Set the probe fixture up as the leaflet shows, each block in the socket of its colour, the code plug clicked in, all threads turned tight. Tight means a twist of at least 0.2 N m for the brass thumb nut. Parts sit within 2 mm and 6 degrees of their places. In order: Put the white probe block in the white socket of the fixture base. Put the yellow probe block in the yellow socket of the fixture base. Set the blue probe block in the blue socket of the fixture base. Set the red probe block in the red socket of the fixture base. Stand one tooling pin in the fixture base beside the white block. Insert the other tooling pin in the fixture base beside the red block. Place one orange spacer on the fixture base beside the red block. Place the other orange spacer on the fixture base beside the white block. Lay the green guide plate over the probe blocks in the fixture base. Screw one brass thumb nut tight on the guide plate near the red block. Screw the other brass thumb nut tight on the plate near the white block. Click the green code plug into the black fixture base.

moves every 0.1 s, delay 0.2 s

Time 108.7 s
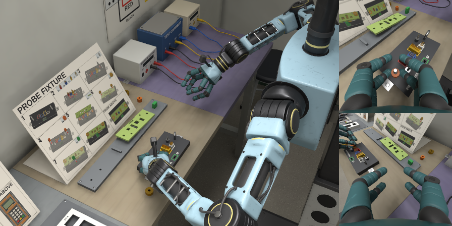C541 R523741552423558472466500594033t519475631i519524631m481529629r481470629e631691601 L489756480485561578598501518014t519515631i519485631m481485631r481515631e536694378

Lr500493498
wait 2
Lt500506500i500494500m500502498r500500499
Lm500501498r500501499
Lm500500498r500502499
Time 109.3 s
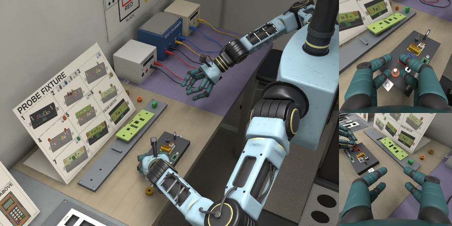C541 R523741552423557472466500594033t519475631i519524631m481529629r481470629e631691601 L489756480485561578598501518014t519515631i519485631m481485632r481515631e536694378

Lm500499498r500502499
Lm500499499r500503500
Lm500498500r500504500
Lm500498501
